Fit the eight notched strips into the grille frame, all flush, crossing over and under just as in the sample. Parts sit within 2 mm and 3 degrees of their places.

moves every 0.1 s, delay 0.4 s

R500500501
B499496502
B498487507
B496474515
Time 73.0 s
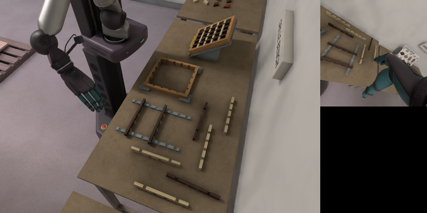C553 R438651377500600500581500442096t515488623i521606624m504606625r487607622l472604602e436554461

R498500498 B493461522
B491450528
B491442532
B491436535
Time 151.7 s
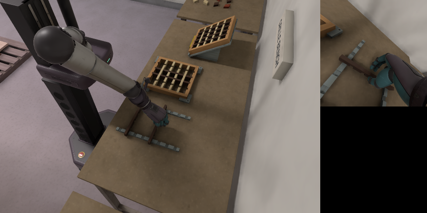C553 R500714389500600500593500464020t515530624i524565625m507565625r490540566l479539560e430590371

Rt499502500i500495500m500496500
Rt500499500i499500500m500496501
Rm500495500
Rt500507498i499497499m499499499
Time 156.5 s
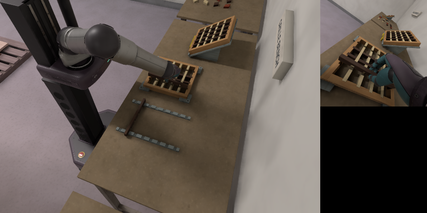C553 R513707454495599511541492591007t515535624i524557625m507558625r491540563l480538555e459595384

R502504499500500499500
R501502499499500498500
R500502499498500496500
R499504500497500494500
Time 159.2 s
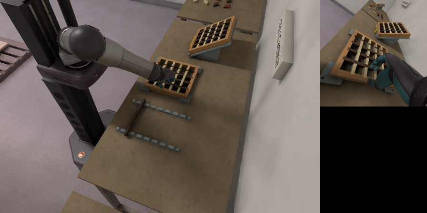C553 R504706441503600506569494572032t515523624i524571626m507570625r491540566l479539559e439589375

R456503443498546503500
R461504450499542503500
R468506459499533502500e469505497
R476507469499526502500e478508495
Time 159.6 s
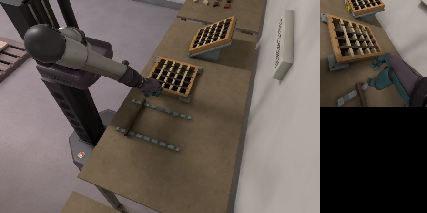C553 R487705420503600502598497520032t515523624i524571626m507570625r491540566l479539559e416587370

R486506481499515501500e488507496
R494503492500507501500e497503498
hold
hold
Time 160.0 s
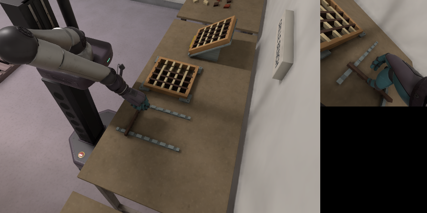C553 R474706404501600500596499473032t515523624i524571626m507570625r491540566l479539559e402588369

hold
R501509501499500500500t500505500i500494500m500496500
R501518501
R501522501t500505500i500494500m500496500
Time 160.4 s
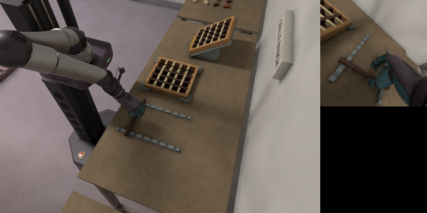C553 R471707400500600500593500463032t515523624i524571626m507570625r491540566l479539559e401589369

R501519500t500505500i500494500m500496500
R500512500t500504500i500494500m500496500
R499507501t500504500i500494500m500496500
Rt500504500i500494500m500495500
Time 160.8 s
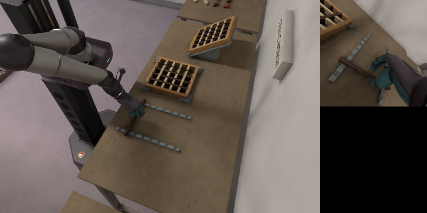C553 R472711400500600500593500464024t515527624i524566626m507567625r491540566l479539559e403595365

Rt500505500i500494500m500495500
Rt501500500i500493499m500495500
Ri499499499m500495500
Rt500500499m500495500
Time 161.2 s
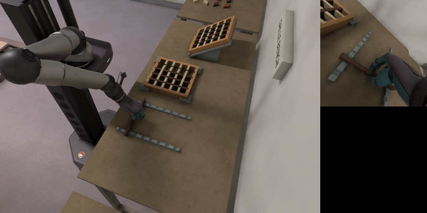C553 R472715400500600500593500464014t515532624i524559626m507562625r491540566l479539559e404600363

Rm500495500
Rt500506498i499497499m499499499
Rt501513497i499493499m499497498r499500498l500501498
Rt502519494i499491497m499494496r500500497l501500497
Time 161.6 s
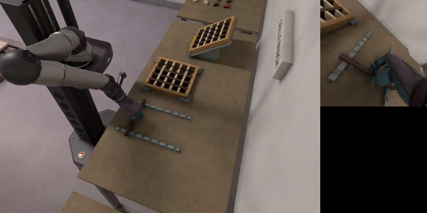C553 R472715400500600500593500463010t515531625i524556626m507556625r491540566l479539559e404600363

Rt502519494i498491496m499492495
Ri498490496l501499498
Rm499492496l501499498
Ri498491497
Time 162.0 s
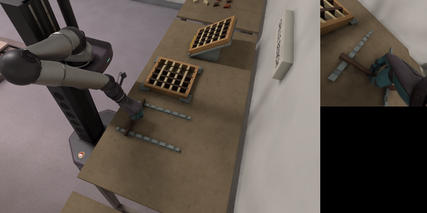C553 R472716400500600500593500464008t515533624i524555626m506556625r490540565l479539558e404600363

hold
Rl500500499
hold
hold
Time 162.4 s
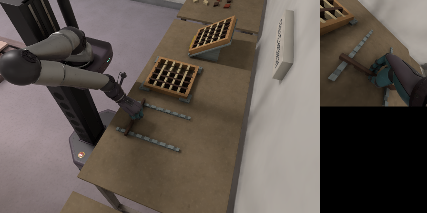C553 R472716400500600500593500463007t515533624i524555626m506555625r491540563l480538556e404600363

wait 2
R500488500
R501476502500499500500e494471516
R507468513500494499500e501461522
R515469527500487499500e514463522
R526475544501478499500e532471519
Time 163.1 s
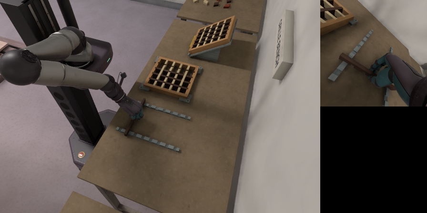C553 R472715400500600500593500463007t515533624i523555626m506555625r491540563l479538555e404599363

R534482555501471499500e545481515
R539489563502467499500e554490513
R540493566502466499500e559495514
R540495567502466499500e561497518
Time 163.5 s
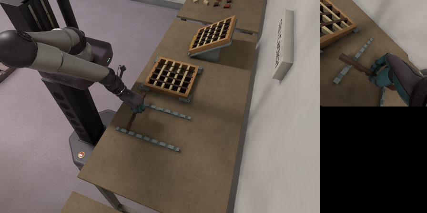C553 R476705407501600500597499476007t515533624i523555626m506555625r491540563l479538555e408586370

R540496566502466500500e562498523
R540497566502465500500e561498529
R540498566503465500500e561498536
R540500566503465499500e559499543
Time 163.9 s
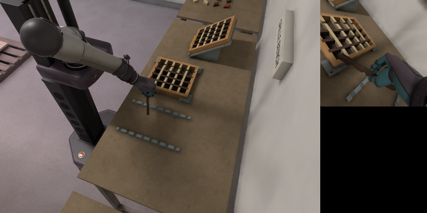C553 R490702429501600502599499515007t515533624i523555626m506555625r491540563l479538555e428583375

R540500566503466500500e558500549
R540502565502466500500e555504553
R540502564502467500500
R536504559502470500500
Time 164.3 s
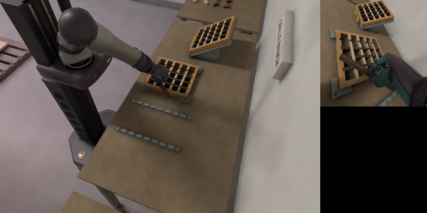C553 R505701452499600505584498554007t515533624i523555626m506555625r491540563l479538555e450582387

R531505551502473500500
R523507540501479500500
R517508529501484500500
R510506517
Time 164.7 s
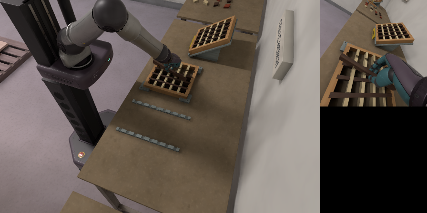C553 R519702474496600506557497582007t515533624i523555626m506555625r491540563l479538555e468584406

R504503507500496500500
hold
hold
hold
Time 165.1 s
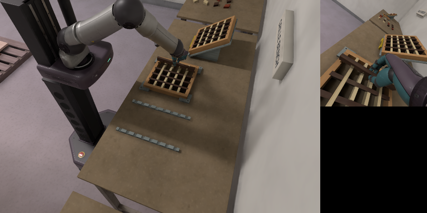C553 R526705486494600506538496593007t515533624i523555626m506555625r491540563l479538555e477590415

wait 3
R499499499
hold
hold
R498501499502500501500
R498504499503500502500
R498506499
R499508499
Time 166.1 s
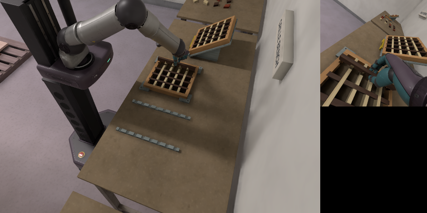C553 R526705486494600506537497593007t515533624i523555626m506555625r491540563l479538555e478590416

R499511500
R499513499
R500510499
R502505498
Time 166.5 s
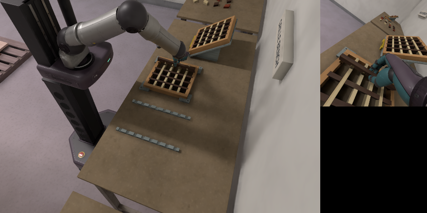C553 R526707486492599508537495593007t515533624i523555626m506555625r491540563l479538555e479593414

R501503498499500498500
R500502498499500497500
R499504499498500495500
R499505499498500494500
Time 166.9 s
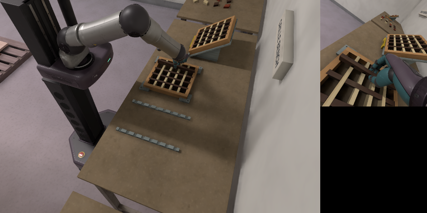C553 R527711486492599508537495593007t515533624i523555626m506555625r491540563l479538555e481596413

R498507499498500495500
R497507499
R498507499
R498506499
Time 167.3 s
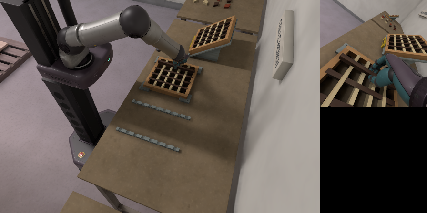C553 R527713486497600507536495593007t515533624i523555626m506555625r491540563l479538555e481597413

hold
hold
hold
Rt501513496i499493497m500494497
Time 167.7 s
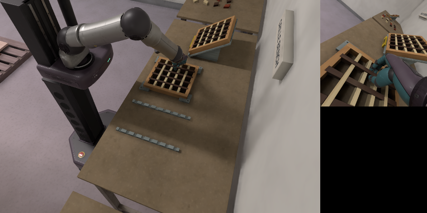C553 R526715486499600506536495593007t515534624i523555626m506556625r491540563l479538555e481599412

R498498499t500504499i500498499m500498499
Rt500499500i500501500m500501500
R499497499t500497500i499503500m500503500
R499495499t500495500i500504500m500504500
R499492499t500488500i500514499m500514500r500500501l500500501
R499485500t500492500m500512500r500500502l500500502
R497477501t500496500i500509500m500508500l500501504
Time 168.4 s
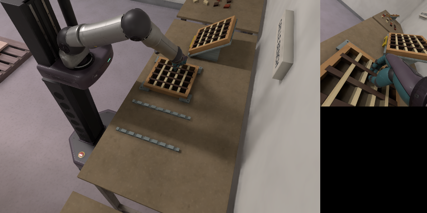C553 R526715486499600506537495593011t515532624i524558626m506558625r491540563l479538555e481599412

R492462503i500502500r499500502
R485449505e474455510
R478442507l500500501e467449512
R474444509l500500501e464451513
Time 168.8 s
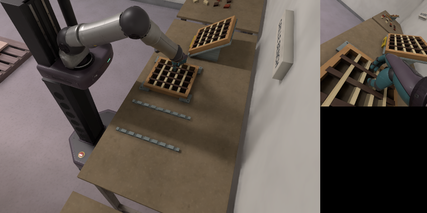C553 R526711486499600506536495593033t515523624i524571625m506570625r491540565l479538557e480595413

R474454509
R477466507
R485480504
hold
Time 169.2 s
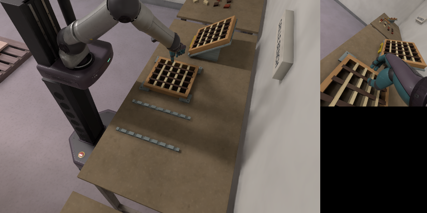C553 R520693488500600506537495593032t515523624i524570625m506570625r490540566l479539559e470579416

hold
hold
hold
hold
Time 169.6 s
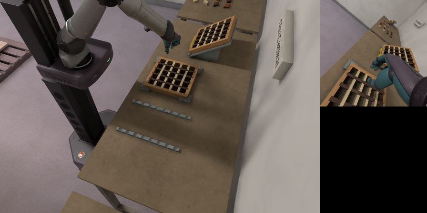C553 R515684491499600506537495593032t515524624i524570625m506570625r490540566l479539559e462572418

hold
hold
hold
hold
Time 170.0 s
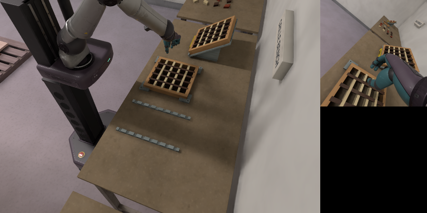C553 R515684491499600506537495593032t515523624i524570625m506570625r490540566l479539559e462572418

hold
hold
hold
hold
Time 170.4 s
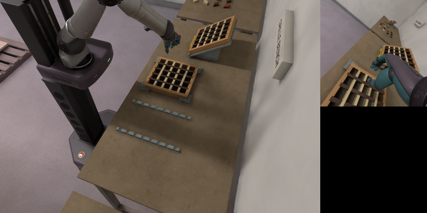C553 R515684491499600506537495593032t515523624i524570625m506570625r490540566l479539559e462572418

done
